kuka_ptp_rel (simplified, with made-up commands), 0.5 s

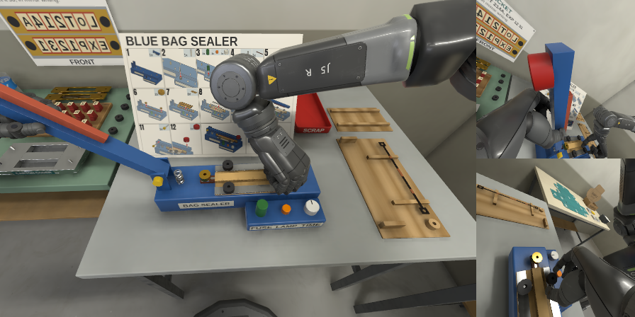R joints 126 17 -114 100 -52 105 24, 396 -114 87, 0 1 -100, -66 -75 0, 18, tips 15 23 125, 16 70 126, 6 43 74, -10 40 66, -22 39 60. L joints 97 97 -83 117 164 -36 11, 432 270 243, -3 -99 -17, -100 3 0, 16, tips 15 -24 124, 15 -66 126, 6 -45 62, -10 -43 55, -22 -41 51. Torso joints 171. Base. Head -4 40. Camera 167 -3 446, 63 -6 -77, -7 -100 2

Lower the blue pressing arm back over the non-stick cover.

R: PTP_REL {A1 6.40, A2 2.12, A3 1.05, A4 22.77, A5 -29.25, A6 -6.87, A7 -42.33}
R: GRIP(17.7)
L: PTP_REL {A1 -0.09, A2 -0.13, A3 -0.13, A4 -0.05, A5 0.01, A6 0.10, A7 -0.13}
L: GRIP(1.1)
